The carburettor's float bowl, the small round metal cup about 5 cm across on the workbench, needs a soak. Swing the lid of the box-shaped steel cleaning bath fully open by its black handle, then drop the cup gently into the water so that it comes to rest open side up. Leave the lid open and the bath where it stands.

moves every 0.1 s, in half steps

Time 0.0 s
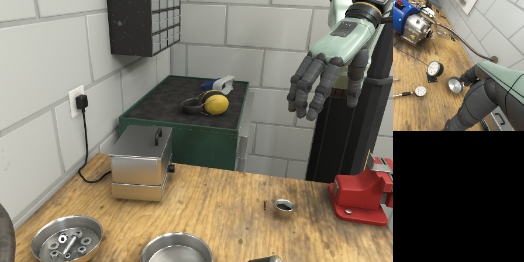C525 R567552403500600500415500447115t519487648i527625649m505626650r484626645e606559478

hold
R493506504500504502500
R484514510499508506500
R471524516500514510500
R460532523501520514500
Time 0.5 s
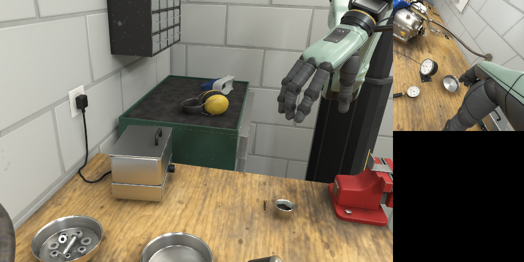C525 R562556405494600500411495454115t519487648i527625649m505626650r484626645e607562480

R451538529500524518500
R446544536500528520500
R443546539502530520500
R441546541504532520500
R441546541504532520500
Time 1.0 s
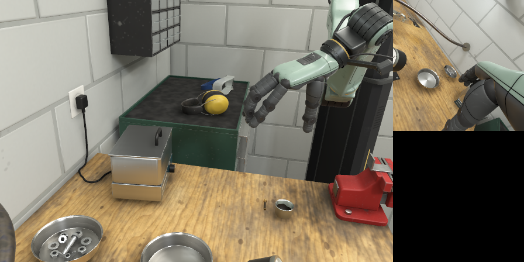C525 R546569416477597506404479480115t519487648i527625649m505626650r484626645e608570488

R441546541502532520500
R440546544502532520500
R440544546504532520500
R442544545504532520500
R442544543504532520500
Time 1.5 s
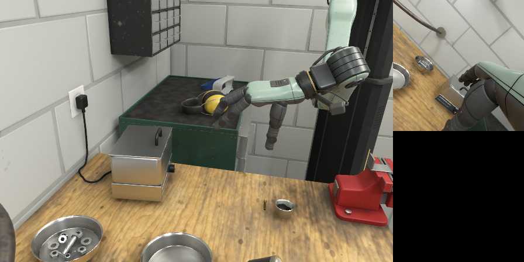C525 R529581429463591518408461509115t519487648i527625649m505626650r484626645e606574494

R440544544504532520500
R440544546502532520500
R442542545502530520500
R444540545504530518500
R449536540503528516500
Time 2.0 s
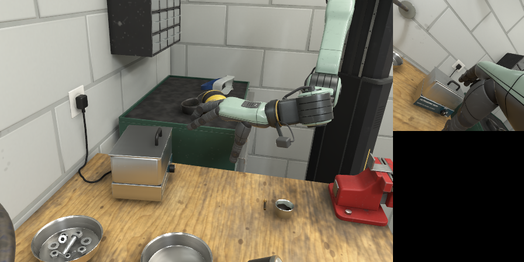C525 R512592442456583534423445534115t519487648i527625649m505626650r484626645e600572494

R456532534503524514500
R467524526502518510500
R478516519502512508500
R488508511501506506500
R497502505
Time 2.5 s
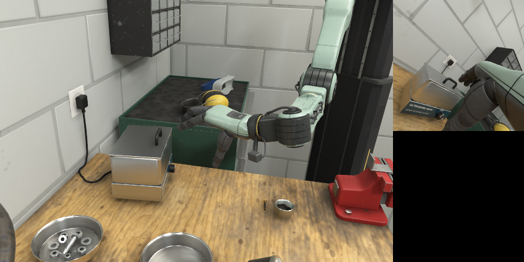C525 R505597448454579541433439542115t519487648i527625649m505626650r484626645e595568491

hold
hold
R498504500
R489516504
R477528509
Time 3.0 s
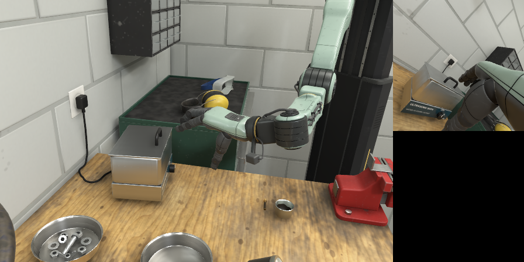C525 R503600449454579541433439542115t519487648i527625649m505626650r484626645e594568491

R468534513498500498500
R465534518
R469530519
R472524520
R476518520
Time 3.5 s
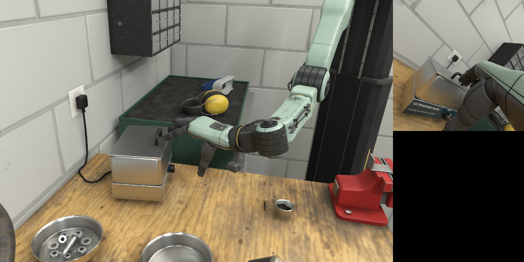C525 R495608453454579540433440542115t519487648i527625649m505626650r484626645e590567493

R479512519
R481508516
R484502514
R491492508502500498500
R497480503503498495500
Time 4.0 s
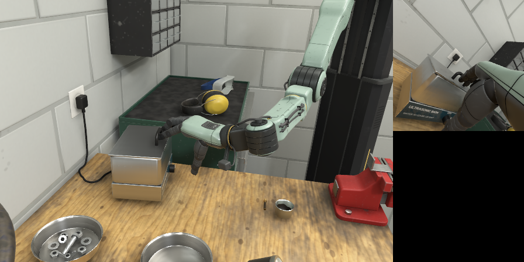C525 R491608457455580541432440542115t519487648i527624649m505626650r484626645e588568495

R496472501504498491500
R495466503506498489500t500502500i500499500m500498500r500498500
R489454504507498484500t500503501i500498501m500499500
R481444508508496480500t500510502i500494501m500495500r500496500
R471434510508492478500t500517504i500491502m500493501
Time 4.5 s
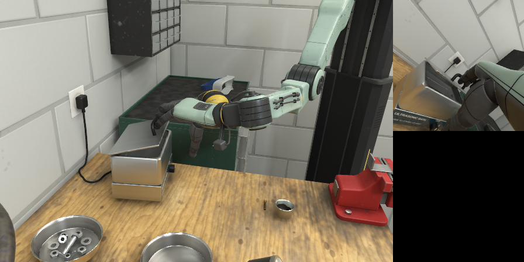C525 R488596459466583544422449536105t520494649i527616651m505622650r484623645e585566495

R466432511509490476500t500519503i500491501m500493500r500495500
R458434513507486474500t500521502i500490500m500493500
R448436515504484472500t500512501i500495500m500496500r500495500
R442444516500484473500t501515499i500492500m500495500
R436450518499482476500t501507498i500496499r500495500
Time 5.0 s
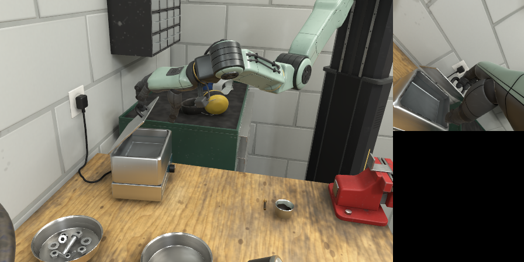C525 R475579462482588544407470522065t520521652i527601652m505610650r484616645e574558495

R432460519495482477500t501510498i500494499m500497500
R428468519491482477500t500505498i500495499m500496500r500495500
R428478517489484478500t499478498i501511499m501503500r500497500
R432486517486486481500t499489499i501499499m501490500r500485500
R437494513484488483500t499490499i500501499m501492500r500490500
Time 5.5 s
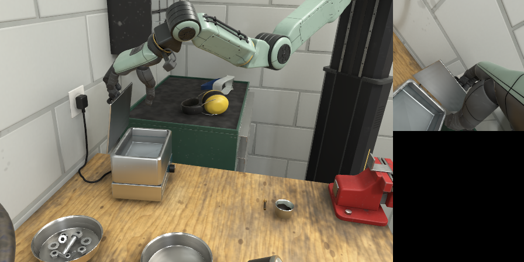C525 R456572467495594534401492509069t520513649i527600650m506602650r484603645e557544498

R441498513485490485500t500495499i500502499m500499500r500498500
R451502510485492489500i500507499
R461504508488494490500i500505500
R470506504491496494500
R480504502491498496500
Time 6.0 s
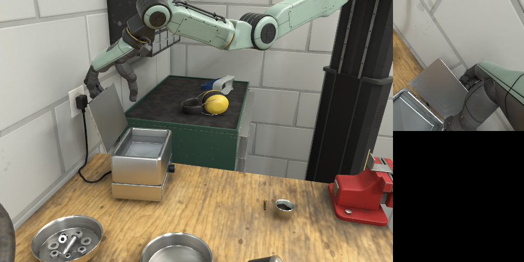C525 R445572469503597524400503503077t519508648i527604650m506605650r484605645e546531503

R492504500i500499500
Ri500502500
hold
Ri500503500
Ri501504500
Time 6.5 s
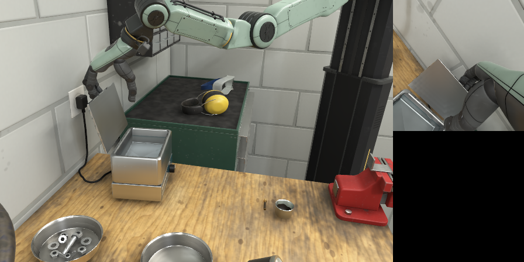C525 R445572469503597522400503502077t520507648i527602650m506605650r484605645e546530504

R500496500i501505500
R498490498
R495480495i501504499
R494470493i500504499
R496460491i499500500
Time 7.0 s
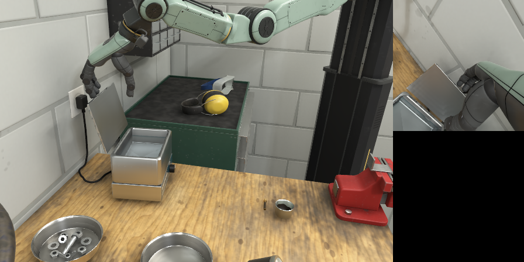C525 R444567468504597522400503503080t520507648i528608649m506605650r484605645e545526503

R497454488i499498500
R512462487498492502500
R525472484495486503500i500498500
R543490483494484501500
R559498481494486501500
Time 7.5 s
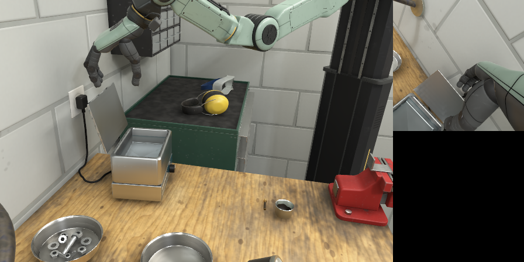C525 R450559463499598519400501493078t520507648i527605650m506605650r484605645e547531502

R571508479496488501500t500503500i500497500m500499500r500499500
R581516477496488499500t500504500r500497500
R592526472496486499500t500509500i500495500m500497499r500495500
R596532471498486498500t500502500i500497500m500498500r500498500
R596532471497488497500t500503500i500497500r500498500
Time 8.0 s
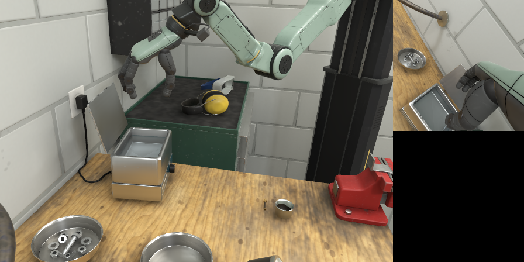C525 R474565456496599514402499480068t520513648i527600650m506602650r484601645e561553503

R595534474497490497500t500499500i501500500m500498500
R595536474497488497500
R595538474497488497500i500501500
R595538474497490497500
R595540474497490497500
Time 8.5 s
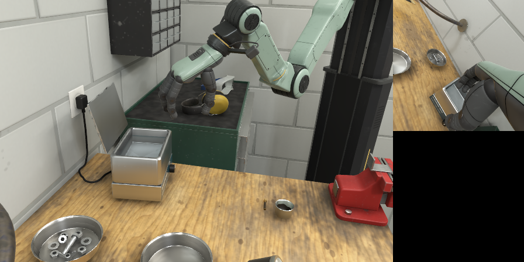C525 R498574449496599511404499471068t520513648i527600650m506600649r484600645e577568504

R593540474497490497500
R593540474497488497500
R593540474497488497500
R591542474497490497500
R589544475497490497500
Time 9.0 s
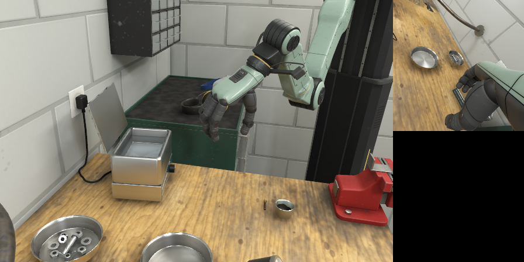C525 R526586441497600507408500460068t520513648i527600650m506600649r484600645e593579508

R589546475497488497500
R587548475495488497500
R585550476495488497500
R583554476497486497500
R577558477497486497500
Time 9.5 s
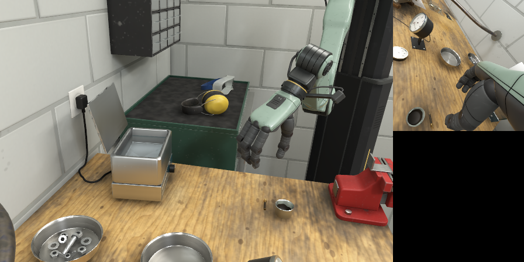C525 R550600434498600504414500449068t520513648i527600650m506600649r484600645e607587515

R569560479495488497500
R554558482495488497500
R536554486495488497500
R521544491495490497500
R509534496498494498500
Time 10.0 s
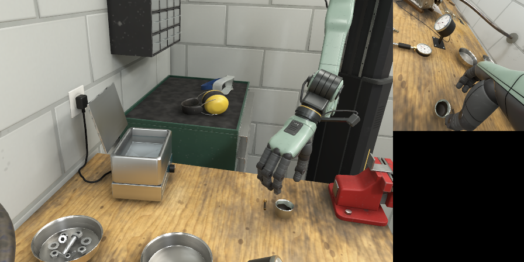C525 R561615430500600500420500440068t520513648i527600650m506600649r484600645e614591523

R503516497
R502504500
hold
hold
R502514502t500501500i500498500m500499500r500499500
R506530501t500502500
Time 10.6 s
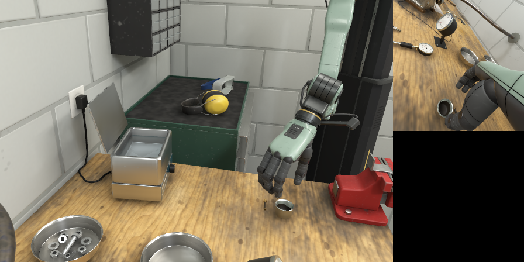C525 R562617429500600500420500440068t520513648i527600650m506600649r484600645e615591525

R508542500t500507500i500496500m500499500r500499500
R506546499t500502500i500498500m500498500r500498500
R504544499t500501500m500499500r500497500
R500538500t500505500i500496500m500497500r500495500
R500532500t500502500i500497500r500498500
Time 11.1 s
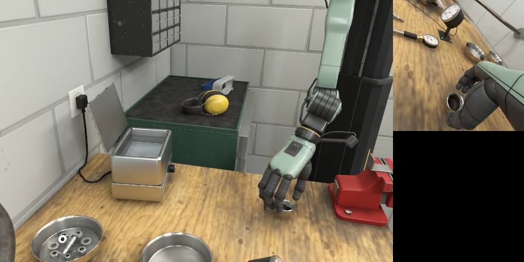C525 R563629429500600500420500440060t520518649i527596650m506598650r484596646e617592528

R500524502t500503500i500496500m500495500r500496500
R500514500t500502500i500496500m500495500r500496500
R500506500t500503500i500495500m500495500r500495500
R500504500t499503500i500496500m500496500r500495500
R500504500t499504500i500496500m500496500r500495500
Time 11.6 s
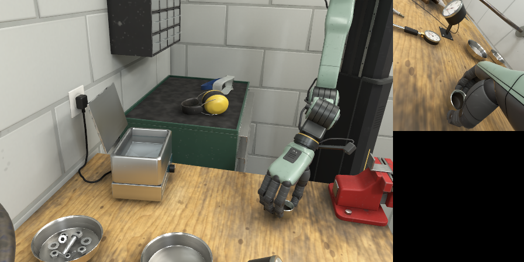C525 R563633429500600500420500440048t520522649i527589650m506591650r484590646e617593529

R500504500i500496500m499496500r500495500
Rt500504500i500496500m499496500r500495500
Rt500504500i500496500m500496500r500495500
R500494500t500499500i500501500m500496500
R500482500t500503500i500499500m501500500
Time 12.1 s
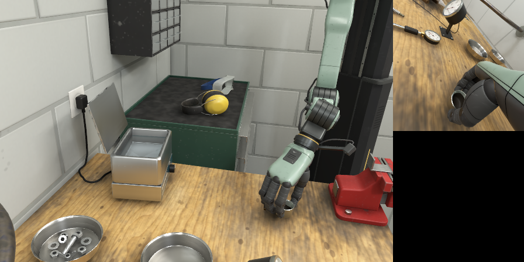C525 R563633429500600500420500440042t519525649i527585650m505586650r484582646e617593529

R500470500t501510498i500496499m500499499
R500460500t501516497i500492499m500498499
R500454500t501515497i500492498m500496499
R500460500t501514497i500490498m500494499r500498500
R500472500
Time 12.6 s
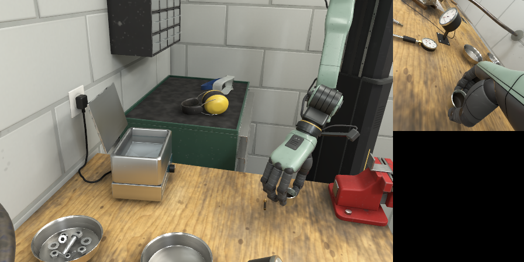C525 R563624429499600500420499440039t520528648i527585650m505587650r484582646e616592527

R500486500
hold
hold
R493482504500494500500
R483464506500490500500
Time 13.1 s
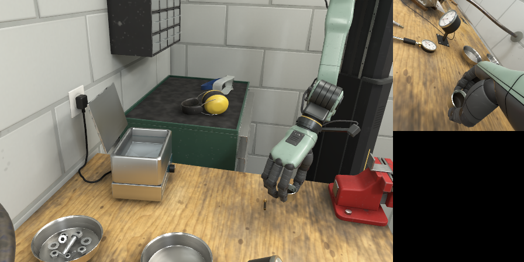C525 R563621429500600500421500439039t520528648i528585650m505586650r484580645e616592526

R464456512500490498500
R445456520500488498500
R426454528500486500500
R415456534500488500500
R409456534500490500500
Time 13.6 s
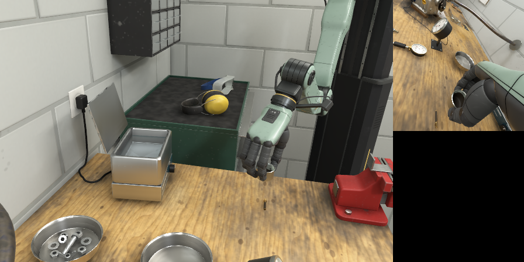C525 R546607436500600500429500430039t520528648i528585650m505586650r484580645e607590524

R408460536500490500500
R406464537500490502500
R404466537500490502500
R404468537500490500500
R404470537500490500500
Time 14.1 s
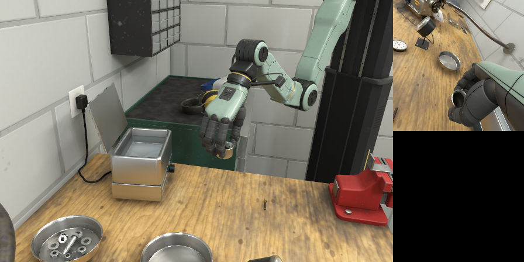C525 R520597446500600500437500423039t520528648i528585650m505586650r484580645e591584521

R404472539500490502500
R404476539500490502500
R404478539500490500500
R402482539500490500500
R402488539500488502500
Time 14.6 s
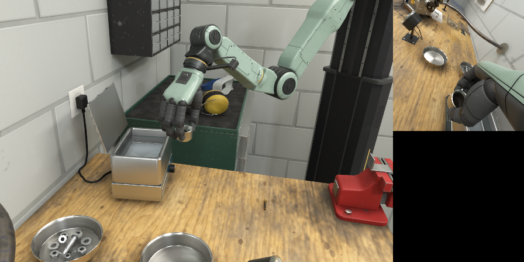C525 R495591456501600500444500417039t520528648i528585650m505586650r484580645e571573522

R404496539498488502500
R412510537498488502500
R426526534500486502500
R450542525500486502500
R472554514500488500500
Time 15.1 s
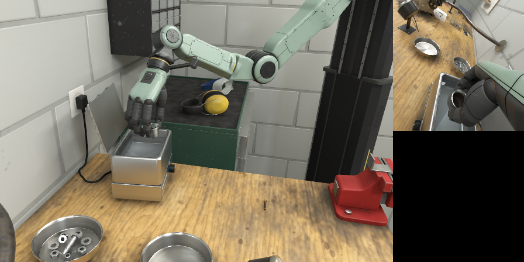C525 R471594466500600500456500410039t520528648i528585650m505586650r484580646e556562526

R491556504500492502500
R498550500498498502500
R502546500
R502542502
R502536500
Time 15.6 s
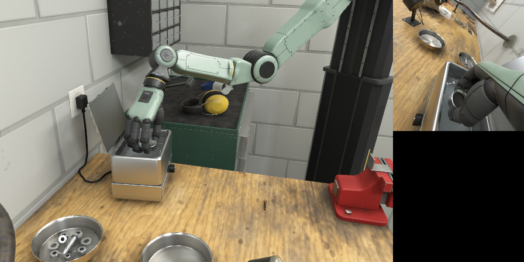C525 R469610467500600500460500408039t520528648i528585650m505586650r484580645e556563527

R500530500
R500526500
R500524500
R500514500
hold
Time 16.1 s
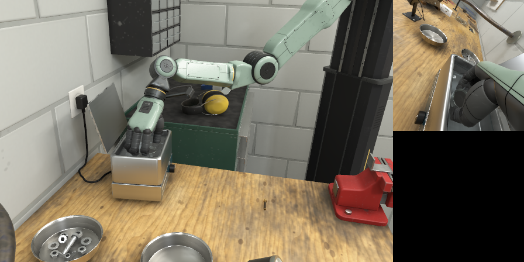C525 R469617467500600500460500408039t520528648i528585650m505586650r484580645e557563527

hold
Rt501515497
Rt501509498i499495499m501498499r500503500
Rt500499500i499503500m500503500r500509500
Rt500492500i500508500m500507500r500513500
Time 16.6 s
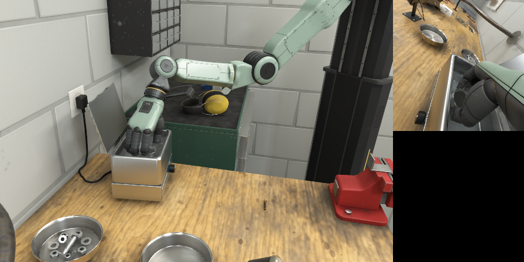C525 R469617467500600500460500408040t520527648i527586650m505587650r484584646e557563527

Rt500491500i500508500
Rm500504500
Rt500497500
Ri500500501
R500498500i500499500
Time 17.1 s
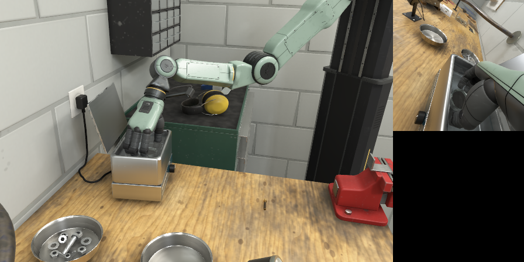C525 R469616467500600500460500408056t520518648i527594650m505594650r484593646e557563527

R500486500t500501500i500499500
R500472500
R500462500
R500456500
R500446500
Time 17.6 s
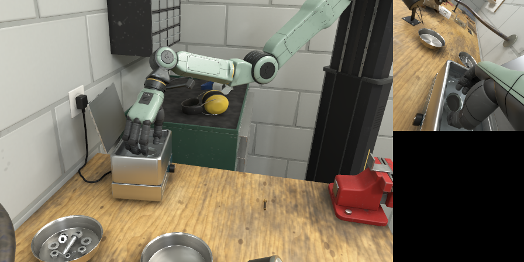C525 R469609467500600500460500408055t520519648i527593650m505594650r484593646e556563527

R500440500t500498500i500502500m500502500r500502500
R502432500t500497500i500503500r500503500
R504424499t500498500i500502500r500502500
R514422499t500496500i500504500m500504500r500504500
R526426497t500499500i500501500m500501500r500501500
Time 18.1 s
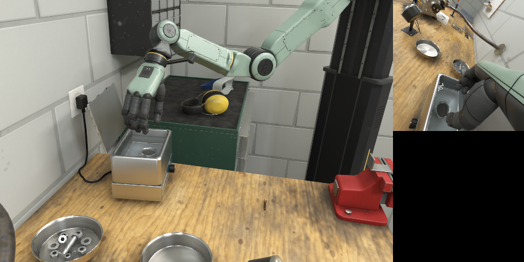C525 R470589467499600500460499408061t519516648i527596650m505596650r484597646e554560526

R530438496t500496500i500504500m500504500r500504500
R530452496t500499500i500501500m500501500r500501500
R524468497t500496500i500504500m500504500r500504500
R516478499t500496500r500504500
R508488498i500503500
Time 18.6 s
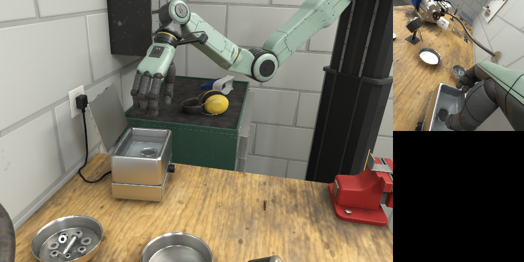C525 R477577467499600500460500408070t519512648i527601650m505601650r484601646e555560525

hold
R500500500
hold
hold
hold
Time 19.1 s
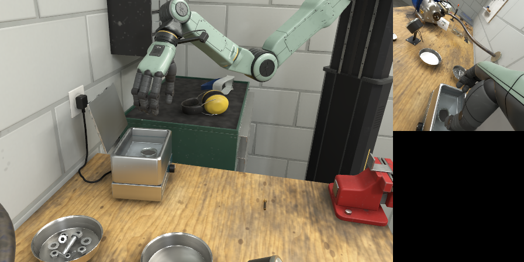C525 R478576466500600500460500408072t519510648i527602650m505601650r484603646e555560524

hold
hold
hold
hold
hold
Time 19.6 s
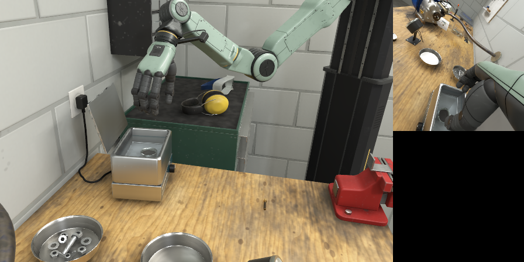C525 R477576466500600500460500408072t519510648i527602650m505601650r484603646e555560524

hold
hold
hold
hold
hold
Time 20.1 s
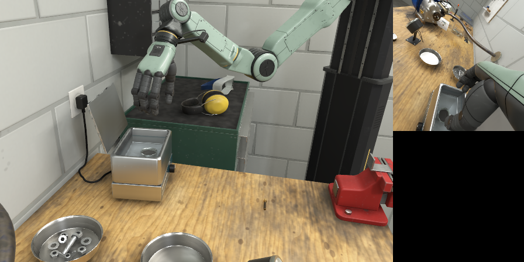C525 R477576466500600500460500408072t519510648i527602650m505601650r484603646e555560524

hold
hold
hold
hold
hold
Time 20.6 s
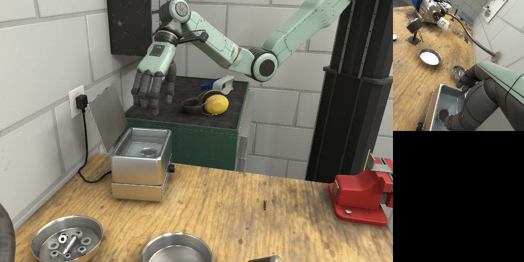C525 R478576466500600500460500408072t519510648i527602650m505601650r484603646e555560524

done
